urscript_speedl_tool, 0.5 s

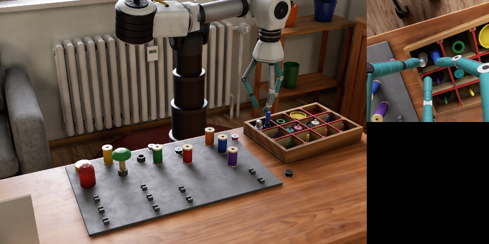R 233 590 1229, 0 100 1, 92 0 -38, 29, tips 0 -21 199, 18 10 199, -18 10 199. Base. Camera 1534, 0 46 89, 100 1 0

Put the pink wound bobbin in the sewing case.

speedl(in_tool([-0.077, -0.088, 0.054, 0.00, -0.01, -0.68]), a=5)
rq_move(213)
set_thumb([0.000, 0.000, 0.000])
set_index([0.000, 0.000, 0.000])
set_middle([0.000, 0.000, 0.000])
set_base([0.000, 0.000, 0.000])
